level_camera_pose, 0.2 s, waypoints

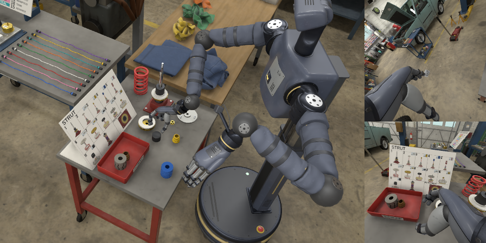R 31 1336 1104, -30 87 -40, -80 0 60, 56, tips 15 11 125, 24 83 125, 6 83 126, -10 40 66, -22 39 59. L 172 961 625, 0 100 0, 87 0 50, 96, tips 15 12 123, 21 -106 124, 4 -106 125, -13 -107 122, -28 -104 102. Base. Camera 1512, 9 76 65, 99 -11 0
R508834526470587460420500560056t500500500i500500500m500500500r500500500l500500500 L543740406500600500587500550096t500500500i500500500m500500500r500500500l500500500 B500500500

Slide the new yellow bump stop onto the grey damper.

R517841531471587459418500558057t501500499i500500501r500500499l500500499
